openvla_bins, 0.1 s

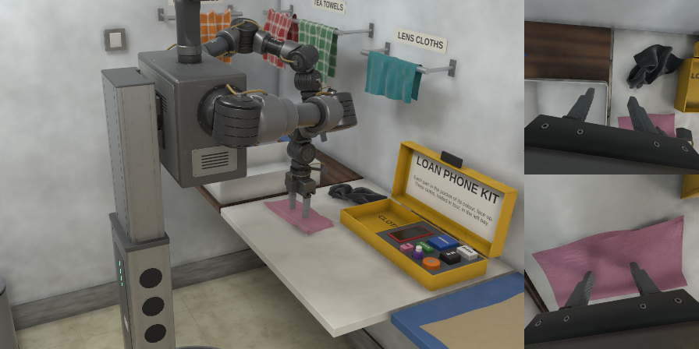R 122 116 1885, -1 92 39, 52 34 -78, 64. L 206 -141 2029, 24 86 44, 28 38 -88, 60. Base. Camera 1648, 1 -92 -39

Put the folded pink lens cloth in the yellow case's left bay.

128 130 129 128 128 128 148 128 128 128 128 128 128 138 128 128 128
